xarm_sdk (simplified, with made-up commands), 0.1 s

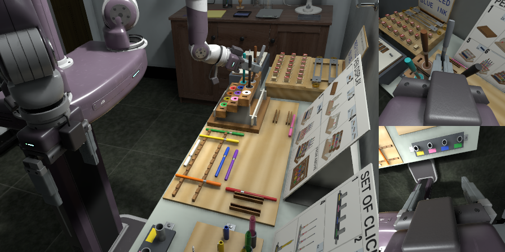R 251 -342 1095, 0 0 -100, 0 -100 0, 94. L 435 408 988, 79 44 -43, 49 -87 0, 8. Base. Camera 612 -634 1459, -33 76 -56, 93 35 -8
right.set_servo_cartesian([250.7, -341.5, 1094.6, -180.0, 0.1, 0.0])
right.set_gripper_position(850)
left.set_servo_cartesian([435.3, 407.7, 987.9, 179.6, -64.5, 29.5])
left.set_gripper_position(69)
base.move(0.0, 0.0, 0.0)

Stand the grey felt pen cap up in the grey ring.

right.set_servo_cartesian([250.7, -341.3, 1094.6, -180.0, 0.0, 0.0])
left.set_servo_cartesian([429.8, 404.0, 986.7, 179.1, -72.1, 29.9])
left.set_gripper_position(0)
base.move(0.0, -0.1, 0.0)
